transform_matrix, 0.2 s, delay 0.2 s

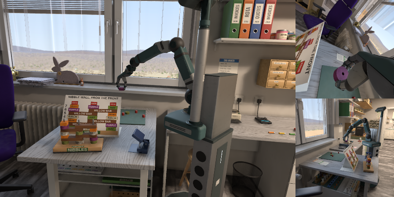R 643 122 1071, 0 0 -100, 98 19 0, 39, tips 15 19 125, 24 73 125, 6 73 125. Base. Camera -547 1021 1341, 69 -69 -23, -70 -71 4
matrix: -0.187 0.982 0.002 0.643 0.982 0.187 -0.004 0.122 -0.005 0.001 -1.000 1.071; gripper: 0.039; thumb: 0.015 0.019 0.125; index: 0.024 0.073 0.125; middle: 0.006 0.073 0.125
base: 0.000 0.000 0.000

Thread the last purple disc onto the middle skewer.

matrix: -0.349 0.937 0.005 0.604 0.937 0.349 -0.001 0.218 -0.003 0.004 -1.000 1.077; gripper: 0.024; thumb: 0.016 0.036 0.121; index: 0.023 0.064 0.124; middle: 0.006 0.065 0.123
